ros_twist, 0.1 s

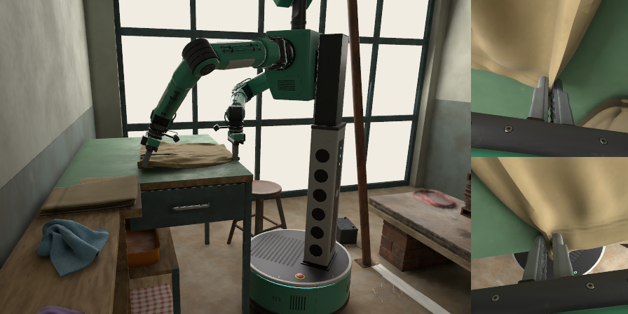R 255 235 819, 0 0 -100, 71 -71 0, 9. L 497 586 837, 27 26 -93, -69 72 0, 4. Base. Camera -495 1640 1225, 46 -86 -25, -88 -47 1

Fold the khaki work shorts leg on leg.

right_twist: {linear: {x: 0.022, y: -0.021, z: 0.056}, angular: {x: 0.04, y: 0.03, z: 0.00}}
right_gripper: {position: 0.005}
left_twist: {linear: {x: 0.028, y: -0.036, z: 0.085}, angular: {x: 0.00, y: 0.00, z: 0.00}}
left_gripper: {position: 0.006}
cmd_vel: {linear: {x: 0.000, y: 0.000}, angular: {z: 0.00}}
